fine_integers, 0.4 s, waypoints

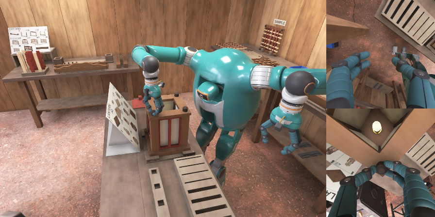R 487 -70 246, 0 2 -100, -19 98 2, 15, tips 0 -16 144, 12 15 145, -12 16 145. L 351 441 291, -1 0 -100, 1 -100 0, 49, tips 0 34 145, 12 -33 146, -12 -32 146. Base. Camera 989 567 766, -56 -63 -53, -75 67 -1
48706,-7040,24589,-2972,31261,340,1471,0,-1629,14387,1151,1526,14531,-1151,1578,14506,35072,44051,29148,-31406,-207,98,4936,0,3394,14529,1151,-3263,14614,-1151,-3239,14633,0,0,0

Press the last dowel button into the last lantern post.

48662,-7105,24384,-2991,31324,280,32,0,1158,12792,1152,-793,13493,-1152,-709,13509,35188,44037,29153,-31405,-208,107,4942,0,3372,14535,1152,-3245,14604,-1151,-3310,14620,5,6,2
